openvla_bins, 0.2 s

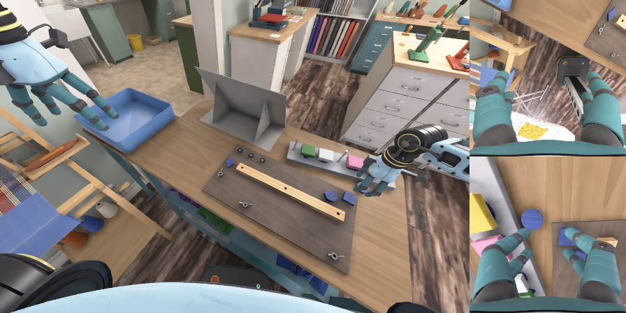R 452 95 568, 2 62 79, -54 67 -51, 50, tips 19 -33 131, 19 33 131, -19 33 131, -19 -33 131. L -324 -82 332, 0 62 78, 99 8 -7, 112, tips 19 66 131, 19 -66 131, -19 -66 131, -19 66 131. Base. Camera 573, 0 -62 -78

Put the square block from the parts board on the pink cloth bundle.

114 140 125 128 131 133 114 128 128 128 128 128 128 128 128 128 128 128 128 128 128 128 128 128 128 255 128 128 128 128 128 128 128 128 128 128 128 128 128 128 128
